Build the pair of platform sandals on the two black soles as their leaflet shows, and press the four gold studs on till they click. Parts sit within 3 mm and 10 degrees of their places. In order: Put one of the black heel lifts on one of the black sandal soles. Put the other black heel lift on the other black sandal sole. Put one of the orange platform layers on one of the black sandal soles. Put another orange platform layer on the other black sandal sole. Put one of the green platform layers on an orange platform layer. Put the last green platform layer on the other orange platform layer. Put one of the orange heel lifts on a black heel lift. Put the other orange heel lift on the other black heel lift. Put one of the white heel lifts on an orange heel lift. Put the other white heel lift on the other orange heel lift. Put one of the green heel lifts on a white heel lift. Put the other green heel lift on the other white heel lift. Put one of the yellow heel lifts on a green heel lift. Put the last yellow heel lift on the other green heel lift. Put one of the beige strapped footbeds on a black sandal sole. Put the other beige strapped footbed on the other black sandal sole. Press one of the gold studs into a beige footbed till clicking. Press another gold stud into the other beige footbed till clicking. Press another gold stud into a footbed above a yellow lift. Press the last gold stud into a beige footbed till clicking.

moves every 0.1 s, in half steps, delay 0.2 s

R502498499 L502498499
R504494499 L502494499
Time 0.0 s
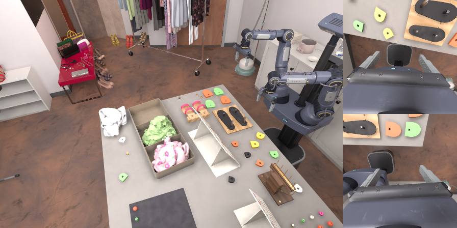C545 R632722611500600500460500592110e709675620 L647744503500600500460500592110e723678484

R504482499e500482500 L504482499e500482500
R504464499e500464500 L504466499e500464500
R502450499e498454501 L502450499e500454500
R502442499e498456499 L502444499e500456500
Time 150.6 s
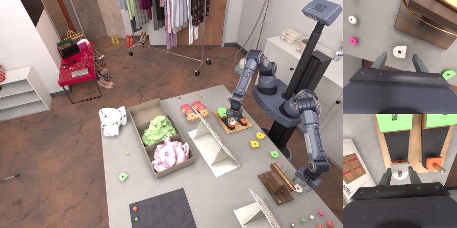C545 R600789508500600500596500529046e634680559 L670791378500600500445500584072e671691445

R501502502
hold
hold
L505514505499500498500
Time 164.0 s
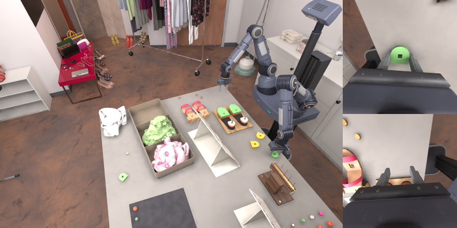C545 R597777592500600500596500529055e646659612 L660803442500600501400500499050e655678482

L429448580500490500500e496486621
L421456588500490500500e503496622
L419460591500490500500e508502618
L421460590500488500500e513508606
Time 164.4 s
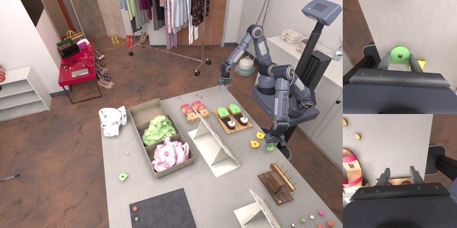C545 R597777592500600500596500529055e646659612 L650792452500600500400500494050e656673501

L417458591501488502500e518510601
L421460588501488502500e518516586
L419460589502488501500e517518576
L417462591502488499500
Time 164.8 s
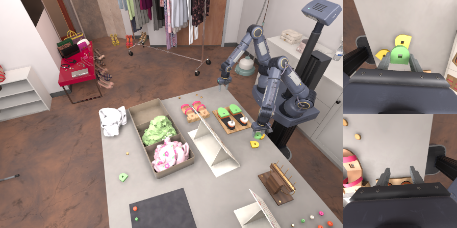C545 R597777592500600500596500529055e646659612 L633784472500600500401500486050e659674525

L418470593500488500500
L421478590501490502500
L425490583501490502500e494534539
L434498570502490501500e488538530
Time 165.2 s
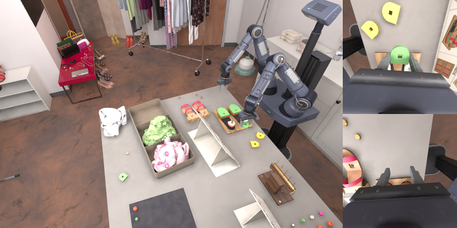C545 R597777592500600500596500529055e646660612 L615776491501600500403501477050e662679540

L455502548
L475502528501496502500
L491500513
L499500504
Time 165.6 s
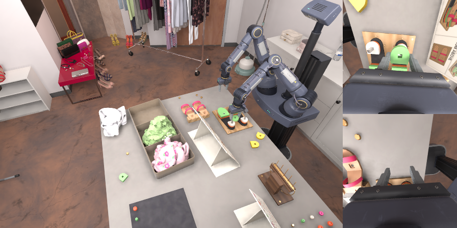C545 R597777592500600500596500529055e646660612 L602775506500600500404500472050e661686547

hold
hold
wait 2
L503498497
L503498495
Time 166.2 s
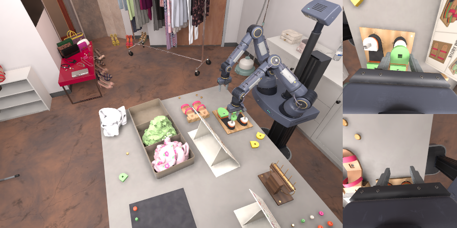C545 R597777592500600500596500529055e646660612 L600776509500600500404500471050e661686548

hold
hold
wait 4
L502508501
L501518504501502498500
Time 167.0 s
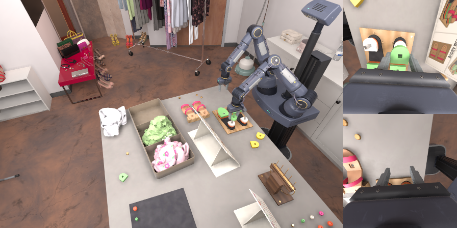C545 R597777592500600500596500529055e646660612 L600775508500600500404500471050e661686548

L501524502
L502520499
L504520499
L502522499
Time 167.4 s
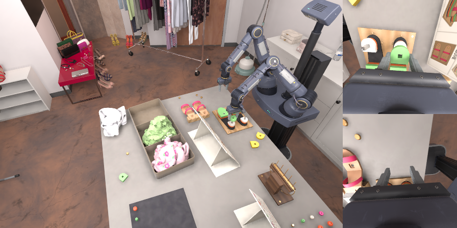C545 R597777592500600500596500529055e646660612 L600779509501600500404501471050e659688547

L502532499
L502538499
L502530499
L502518499
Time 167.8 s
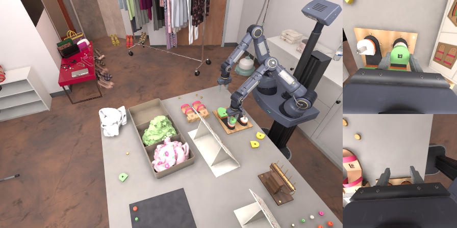C545 R597777592500600500596500529055e646660612 L600785509501600501404501471050e658690547

hold
hold
hold
hold
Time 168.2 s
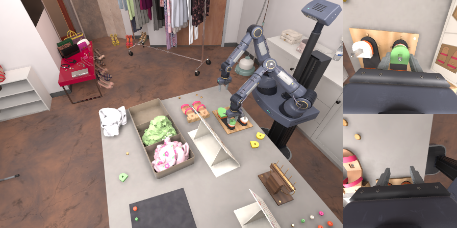C545 R597777592500600500596500529055e646660612 L600789509501600500404501471050e656692547

hold
hold
L502498501
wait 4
L502498501501500502515
hold
hold
hold
L501500498
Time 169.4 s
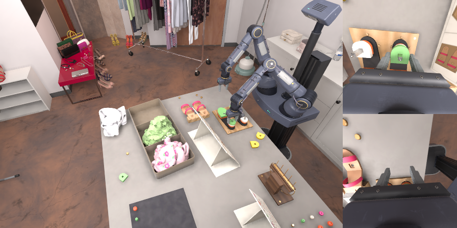C545 R597777592500600500596500529055e646660612 L600789509500600500404500471061e656692547

hold
R504496499500494500500 L501488498
R506492498500482500500 L502466499e510490507
R512488497500462500500 L516442489499504502500
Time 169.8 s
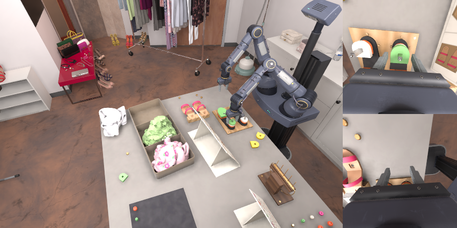C545 R597777592500600500596500529055e646660612 L600789509500600501404500471065e656692547

R515482496500438500500 L540424470499512502500
R520476497500424500500 L567424448500520500490
R522472496500416500500 L588440430500526500500
R521474494500416500500 L601456422500530500500e546436462
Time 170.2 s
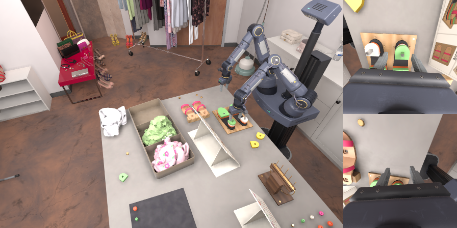C545 R599774592500600500581500559055e648659614 L605776505499600500403499477065e661685547

R521474494500416500500 L606460419499530498500
R519474495501416502500 L606460419499530498500
R522474496500414500500 L606460419498532499500
R522474496500414500500 L599464425498530499500
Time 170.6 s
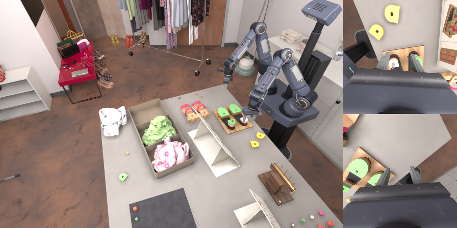C545 R603769591500600500532500595055e654657619 L625767489499600501400499498055e671671539

R520474497500416500500 L589468432499526498500e547460454
R519476495500418500500 L570474445499520498500e536474465
R519476495500414500500 L549482461499514498500e527482476
R520476497500420500500 L528490480498508499500e513492488
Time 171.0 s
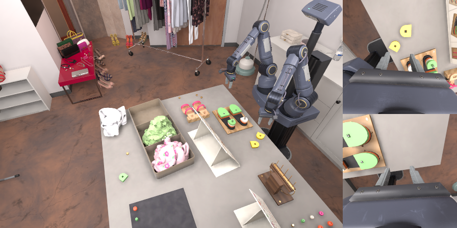C545 R607763590500600499471501596055e659656622 L644760474499600501402499518055e683659527

R518478497500428500500 Le503498497
R514484498500444500500 L503498497
R510490499500464500500 L501498498500500500500
R506494500500480500500
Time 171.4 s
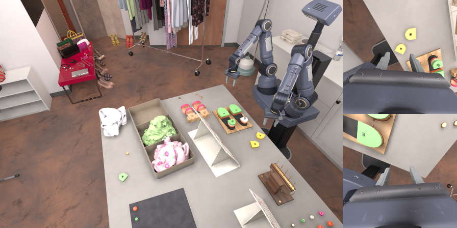C545 R611759589500600499425501566055e664655624 L649758470500600500403500523055e687656524

R504496499
hold
R502498499
hold
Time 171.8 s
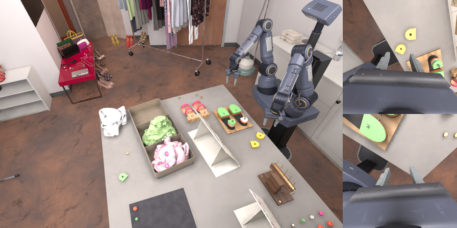C545 R611758589500600499417501555055e666655625 L649758470500600500403500523055e687656524

B499498501
B497493503
B495485507
B492475511
L502498506 B489467515
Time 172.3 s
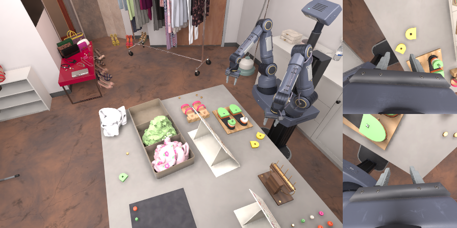C545 R611758590500600500417501555055e666655626 L650758471500600500403500523055e687656525

B487460519
B485454521
B483448524
B481441527
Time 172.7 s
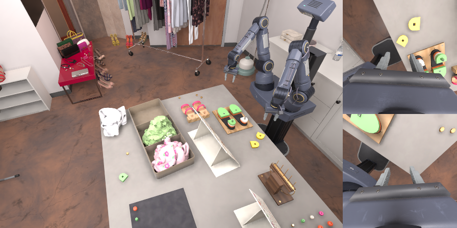C545 R610758599500600500414500552055e663655637 L653758482500600500402500519055e689656537

B480438528
B479434529
B478432531
B478431532
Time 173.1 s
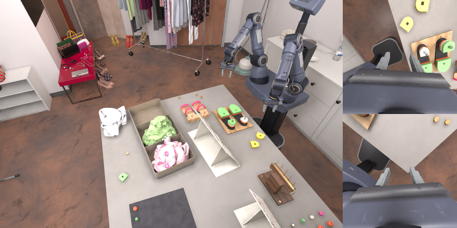C545 R607758619500600500410501544055e657655658 L659758506500600500401500510055e690656560

B479432531
B479432531
B479435530
B480437528
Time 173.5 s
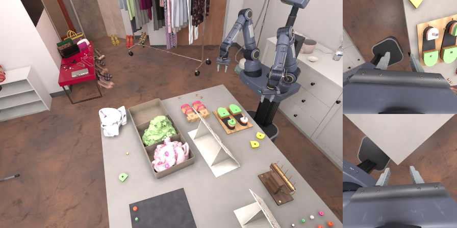C545 R601758639500600499407501536055e647655683 L664758532500600500400500501055e689656589

B482443525
B483448524
B485455521
B486460518
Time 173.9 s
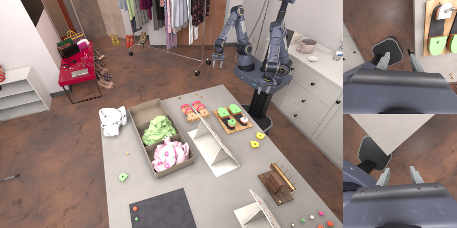C545 R594758657501600499404501528055e636655705 L665758555500600500400500493055e686656614

B489467515
B492475511
B495484507
B497493504
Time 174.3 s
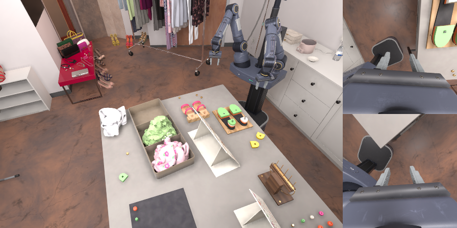C545 R589758668501600499403501523055e628655718 L666758569500600500401500488055e683656631

hold
hold
hold
hold
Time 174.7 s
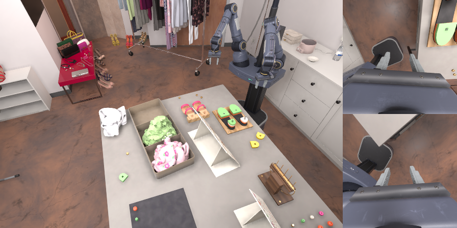C545 R588758669501600500402501522055e626655721 L666758571500600500401500487055e682656635

hold
hold
hold
B500497503
B499492510
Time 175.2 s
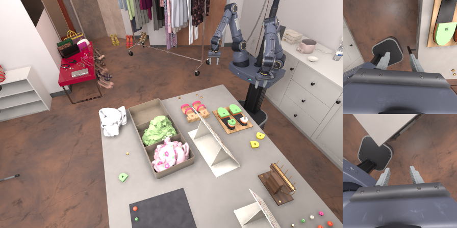C545 R588758669501600500402501522055e626655721 L666758571500600500401500487055e682656635

B497486519
B496478528
B496472536
B495466544
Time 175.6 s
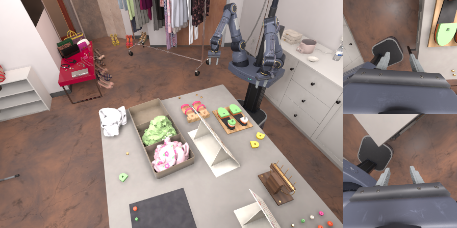C545 R587758668500600500402501519055e623655722 L667758573500600500401500484055e682656637

B494460551
B494454559
B494450564
B493445570
